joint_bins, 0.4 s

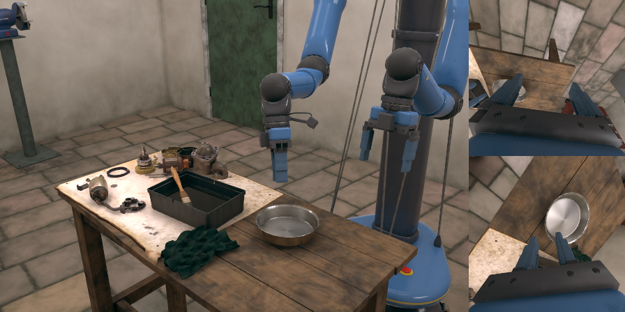R joints -18 31 70 10 -83 59, 641 13 109, 23 27 -94, 60 72 35, 36. L joints 1 11 114 0 -113 -1, 513 223 170, 21 0 -98, 0 100 0, 94. Torso joints 621. Camera 1437 659 601, -65 -66 -39, -70 71 -3

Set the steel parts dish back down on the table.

130 125 147 128 112 129 96 128 128 128 128 128 128 255 128
